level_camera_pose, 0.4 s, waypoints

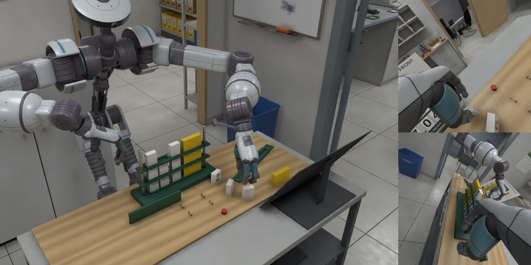R -338 803 1165, 1 100 0, 95 0 31, 32, tips 21 32 153, 29 84 155, 5 84 154. L 164 863 1143, -1 100 0, -34 -1 94, 33, tips 21 -31 153, 29 -85 155, 5 -85 155. Base. Camera 988, 0 51 86, 100 0 0
R416701541501600500595500531032t500500500i500500500m500500500 L541716536499600500466499594033t500500500i500500500m500500500 B500500500

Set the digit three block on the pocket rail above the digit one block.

R416701541501600500595499531032t500499500 L545722535501600500467500594033t500501500
